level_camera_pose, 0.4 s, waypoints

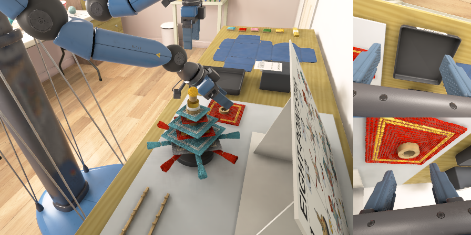R 133 412 646, 70 71 12, -16 -1 99, 54. L 40 285 853, 0 100 0, 31 0 95, 94. Base. Camera 473, -3 59 80, 100 6 0
R533603412570571512484499599054 L510571463500600500531500595094 B500500500

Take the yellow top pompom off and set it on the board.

R524586408573566518497477597068
